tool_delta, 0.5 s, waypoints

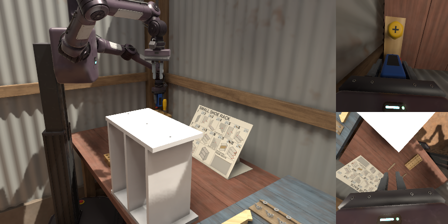R -46 200 1141, 0 100 1, -99 0 12, 20. L -69 551 1971, 1 100 -1, -83 0 -56, 58. Base. Camera 711, 0 31 95, 100 -1 0

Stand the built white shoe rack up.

R501499501500500500500 L500500475500500499508 B500500500
